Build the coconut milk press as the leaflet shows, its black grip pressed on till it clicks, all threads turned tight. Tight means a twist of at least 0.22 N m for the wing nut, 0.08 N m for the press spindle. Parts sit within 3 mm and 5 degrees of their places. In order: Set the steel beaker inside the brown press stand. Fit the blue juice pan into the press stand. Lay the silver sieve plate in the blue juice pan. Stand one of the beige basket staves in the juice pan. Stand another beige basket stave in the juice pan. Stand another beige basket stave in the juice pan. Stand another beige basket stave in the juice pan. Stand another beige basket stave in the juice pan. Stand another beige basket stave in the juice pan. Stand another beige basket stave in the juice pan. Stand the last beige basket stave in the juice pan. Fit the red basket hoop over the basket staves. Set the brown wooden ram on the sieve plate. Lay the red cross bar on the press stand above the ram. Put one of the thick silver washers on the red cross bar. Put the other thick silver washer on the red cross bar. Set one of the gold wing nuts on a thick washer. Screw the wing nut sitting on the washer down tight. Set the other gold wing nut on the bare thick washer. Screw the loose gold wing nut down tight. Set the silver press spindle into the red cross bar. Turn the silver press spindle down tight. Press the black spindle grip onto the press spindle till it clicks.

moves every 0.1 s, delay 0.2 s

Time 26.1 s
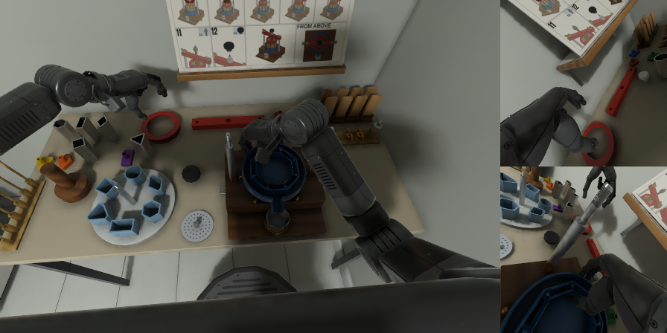C558 R504636341499600500425500566033t515522624i524570625m506570625r489542556l478542551e569623274 L432620373513597522450526417070t515496624i523411625m506411625r490459565l478461559e379574273 E496557

hold
Rt503534488i498485496m500486495
hold
Rt502533489m500486496
R501498499499500499500
R500498499498500499500
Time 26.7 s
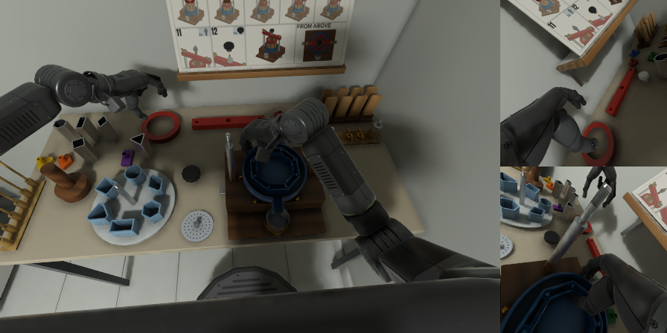C558 R505636341500600499425500566033t515522624i523570625m506570625r489542556l478542551e569623274 L432620373513597522450526417070t515496624i523411625m506411625r490459565l478461559e379574273 E496557

R500498499498500498500
R500498500498499498500
R501499500498499498500t503531489i499486497m499487496
hold
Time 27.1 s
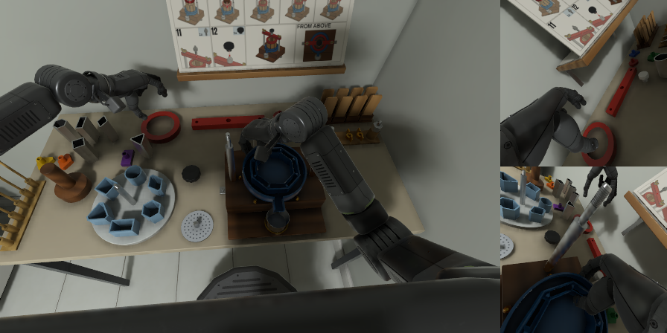C558 R504636341501600498425502566033t514522625i523570625m507571625r489542556l478542551e569623275 L432620373513597522450526417070t515496624i523411625m506411625r490459565l478461559e379574273 E496557

R500499499497500498500i499487497
hold
R500499500
R501500499498500499500
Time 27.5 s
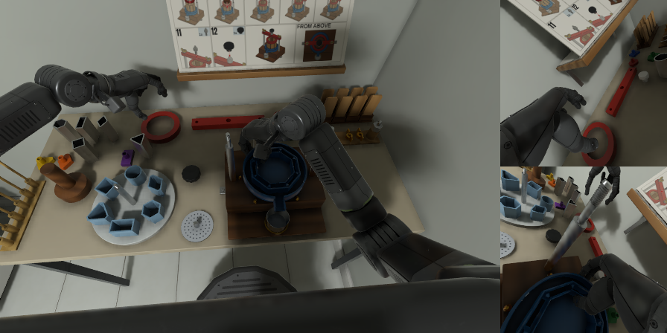C558 R504637341503600495425505566033t515522625i524570625m506571625r489542556l478542551e568622276 L432620373513597522450526417070t515496624i523411625m506411625r490459565l478461559e379574273 E496557

R501502499
R501503499
R501504499
R501504499
